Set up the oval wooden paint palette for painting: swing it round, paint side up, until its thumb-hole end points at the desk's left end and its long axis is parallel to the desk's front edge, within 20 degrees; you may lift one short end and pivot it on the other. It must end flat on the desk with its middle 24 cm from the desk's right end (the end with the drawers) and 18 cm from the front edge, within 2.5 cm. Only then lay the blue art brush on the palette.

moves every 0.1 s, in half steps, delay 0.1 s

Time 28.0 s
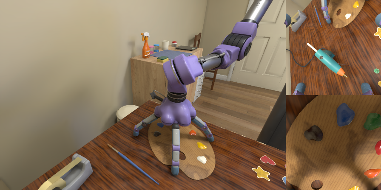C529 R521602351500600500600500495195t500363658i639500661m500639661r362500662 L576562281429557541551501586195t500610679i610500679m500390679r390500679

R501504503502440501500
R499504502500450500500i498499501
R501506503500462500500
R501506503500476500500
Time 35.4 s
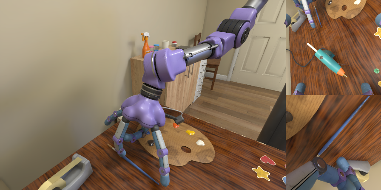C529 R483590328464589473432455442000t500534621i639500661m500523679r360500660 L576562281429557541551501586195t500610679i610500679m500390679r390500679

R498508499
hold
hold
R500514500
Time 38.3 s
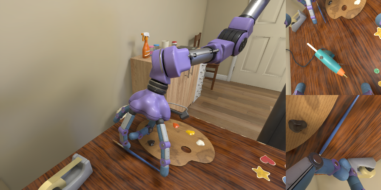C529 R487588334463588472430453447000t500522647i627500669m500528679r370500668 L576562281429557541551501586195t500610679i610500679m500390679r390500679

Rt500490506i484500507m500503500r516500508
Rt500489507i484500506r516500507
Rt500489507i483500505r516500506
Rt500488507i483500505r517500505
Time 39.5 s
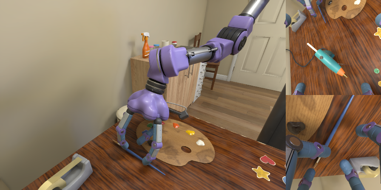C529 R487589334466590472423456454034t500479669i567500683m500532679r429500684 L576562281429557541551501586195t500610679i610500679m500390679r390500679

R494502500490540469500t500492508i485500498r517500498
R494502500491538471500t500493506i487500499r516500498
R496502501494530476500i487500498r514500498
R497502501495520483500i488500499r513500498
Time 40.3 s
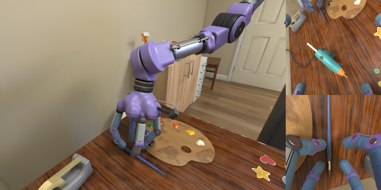C529 R486589334481594474404477488045t500468679i537500680m500532679r461500680 L576562281429557541551501586195t500610679i610500679m500390679r390500679

R500502500t500505500i494500500m500496500r506500500
R500512500t500501499i498500499m500499499r502500499
R500522500t500508497i489500496m500489496r511500495
R501528498t500502500i497500500m500498500r503500500
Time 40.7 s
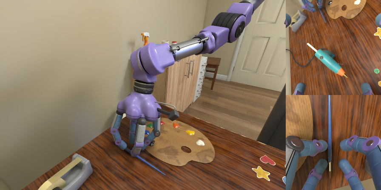C529 R486591334481595474404477487040t500470679i531500679m500530678r469500679 L576562281429557541551501586195t500610679i610500679m500390679r390500679

R500526500t500507498i490500496m500491497r510500496
R500520500t500512495i483500492m500484492r517500492
R500514500t500498501i502500501m500502501r498500501
R500508500m500507504
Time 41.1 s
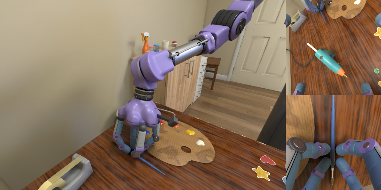C529 R486596334481595474404477487017t500481675i517500673m500517673r483500673 L576562281429557541551501586195t500610679i610500679m500390679r390500679

hold
Rt500492504
Rt500493504i502500501r496500502
Rt500499503i496500501m500496500r501500502
Rt500501502
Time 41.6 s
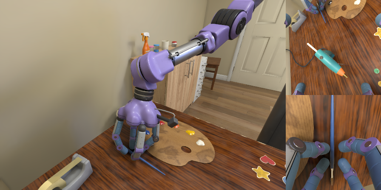C529 R486596334480594473404476487031t500477677i527500678m500527679r475500677 L576562281429557541551501586195t500610679i610500679m500390679r390500679

Rt500502502i495500500m500495500r503500501
Rt500503501i494500499m500495500r504500500
Rt500503501i494500500m500495500r504500500
Rt500504501i495500500m500495500r504500501
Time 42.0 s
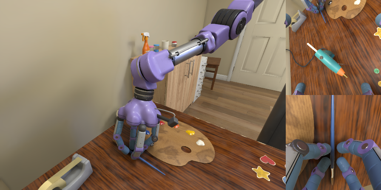C529 R486596334481594474404477487023t500480678i523500679m500523679r477500678 L576562281429557541551501586195t500610679i610500679m500390679r390500679

Rt500503501i495500500m500495500r504499501
Rt500504501i494500500m500495500r504499501
Rt500504500m500494499r505499500
Rt500504500i494500499m500494499r505499500
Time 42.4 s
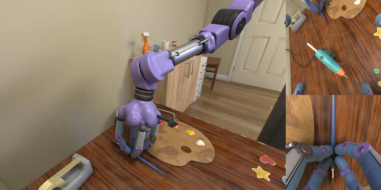C529 R486596334481594474404477487011t500486679i516500679m500517679r484501679 L576562281429557541551501586195t500610679i610500679m500390679r390500679

Rt500504500i494500499m500495500r505500500
Rt500504500i494500499m499500500r499500500
Rt500505500i493500499
Rt500502498i495500497m499495497r504500498
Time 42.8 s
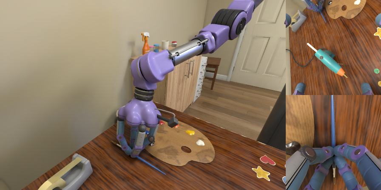C529 R486596334480594474404476487004t500490679i512500680m501514680r487500679 L576562281429557541551501586195t500610679i610500679m500390679r390500679

Rt500504497i491499494m500489495r510499496
Rt500505496i489498493m500487494r512499495
hold
R502496501
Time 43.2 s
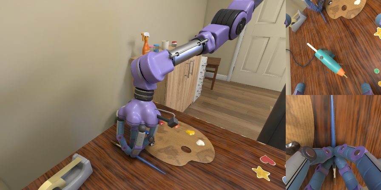C529 R486596334480594474404476487003t500491679i512501680m501514680r488501679 L576562281429557541551501586195t500610679i610500679m500390679r390500679

R502488501
R500480500t500505497i491499495m499490495r509500495
R500476500i492499496m499491496r508500496
R500470500
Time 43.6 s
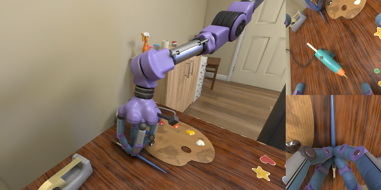C529 R486594334480594474404476487003t500490679i512501680m501513680r488500679 L576562281429557541551501586195t500610679i610500679m500390679r390500679

R500466500t500505497i492499495
R500466500m499492495
R500468500
R500478500
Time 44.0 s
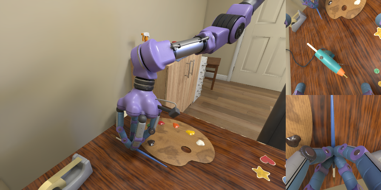C529 R486587334480594474404476487003t500490679i512500680m501512680r488499680 L576562281429557541551501586195t500610679i610500679m500390679r390500679

hold
hold
R520494509
R543488522501502498500
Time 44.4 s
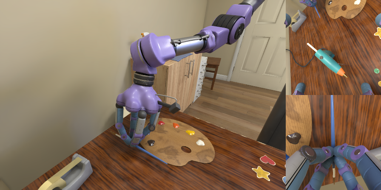C529 R486585334480594474404477487003t500490679i512500679m501513679r488499680 L576562281429557541551501586195t500610679i610500679m500390679r390500679

R563488533
R574488537500502500500t500506497i491500495m499491495r509501495
R585496541t500507496i490500494m499490494r510501494
R592506546501502498500i489500494m499489494
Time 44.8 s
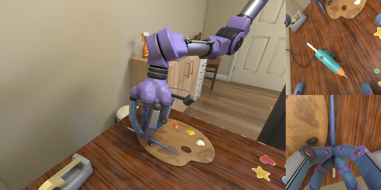C529 R498582340480594474403476489003t500490679i512500679m501513679r488499680 L576562281429557541551501586195t500610679i610500679m500390679r390500679

R586526544501502498500
R572550536
R547558523
R522550510t500506497i491499495m499491495r509500495
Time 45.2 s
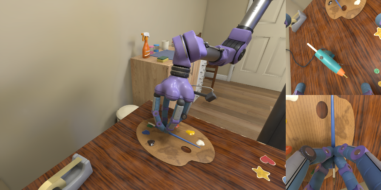C529 R516586349479594474403476490003t500490679i512501679m501513679r488500679 L576562281429557541551501586195t500610679i610500679m500390679r390500679

R508534503t500505498i492499496m499492496r508500496
R502522501501502498500
R500512500t500505497
hold
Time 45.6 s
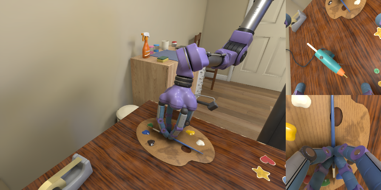C529 R519595350480595475403477490003t500490679i512501680m501513679r487499679 L576562281429557541551501586195t500610679i610500679m500390679r390500679

hold
hold
Rt500503498i494500496m499494496r506501496
Rt500495499i503500498m499503498r497501498
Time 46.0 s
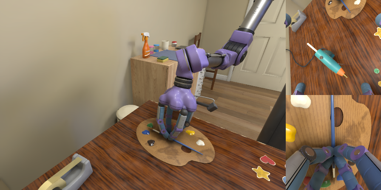C529 R519595350480595475403477491003t500490679i512500680m501512679r488499679 L576562281429557541551501586195t500610679i610500679m500390679r390500679

Rt500485501i513500499m499512499r488501499
Rt500484500i516500500m499515500r485500500
Rt500487500r487500501
Rt500491501
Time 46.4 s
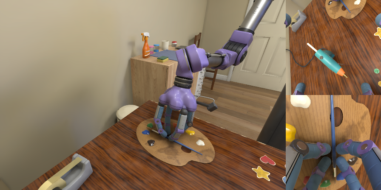C529 R519595350480595475403477491026t500478678i523500678m500523678r477500678 L576562281429557541551501586195t500610679i610500679m500390679r390500679

Rt500493501
Rt500494502
Rr498500501
Rt500495502
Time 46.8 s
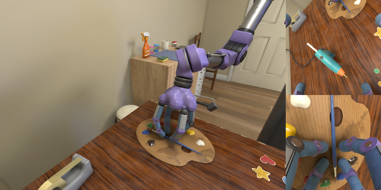C529 R519595350480595475403477491035t500473678i528500679m500528679r473500678 L576562281429557541551501586195t500610679i610500679m500390679r390500679

Rt500499500i496500498m500496498r502500499
Rt500503499i492500497m500492497r507500497
R502498501t500505498i489500495m500489495r510500495
R500492500t500506497i490500495m500490495r511500495
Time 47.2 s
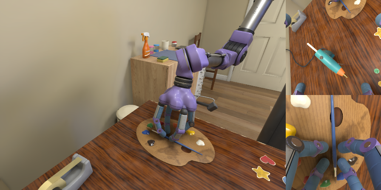C529 R519595350480595475403477491029t500474677i523500677m500523677r476500677 L576562281429557541551501586195t500610679i610500679m500390679r390500679

R500478500t500497502i506500503m500507503r494500503
R499462502499500502500
R502440505499500504500
R506418513497500508500
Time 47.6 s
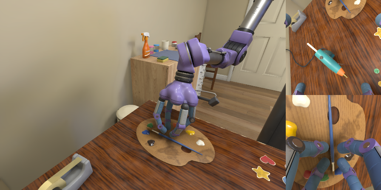C529 R519589351479594474403476491033t500473678i525500678m500526678r474500678 L576562281429557541551501586195t500610679i610500679m500390679r390500679

R511404523493500514500m500501500
R515402535490502522500
R521406542488502528500
R524412547487502531500
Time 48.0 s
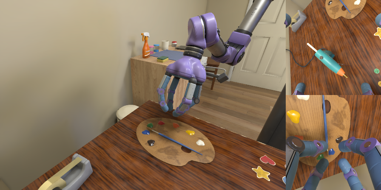C529 R522568356467589469407463493036t500472679i527500679m500528679r472500679 L576562281429557541551501586195t500610679i610500679m500390679r390500679

R522428546487504529500
R516448538489504524500
R511470523492502516500
R505488510497500508500
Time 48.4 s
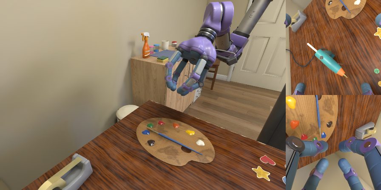C529 R525554365449578463416445499036t500472679i527500679m500528679r472500679 L576562281429557541551501586195t500610679i610500679m500390679r390500679

hold
hold
R500500500
hold
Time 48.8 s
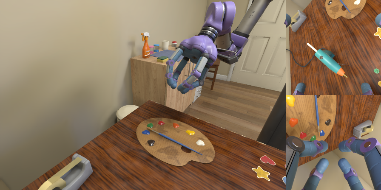C529 R526553365448577462417444500036t500472679i527500679m500528679r472500679 L576562281429557541551501586195t500610679i610500679m500390679r390500679

hold
hold
hold
hold
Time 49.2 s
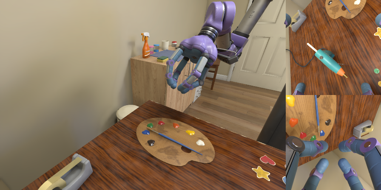C529 R525553365448577462417444500036t500472679i527500679m500528679r472500679 L576562281429557541551501586195t500610679i610500679m500390679r390500679

hold
hold
hold
hold
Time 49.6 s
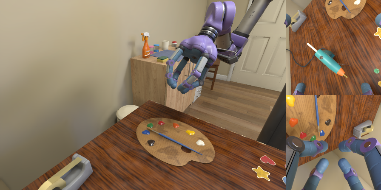C529 R525553365448577462417444500036t500472679i527500679m500528679r472500679 L576562281429557541551501586195t500610679i610500679m500390679r390500679

done
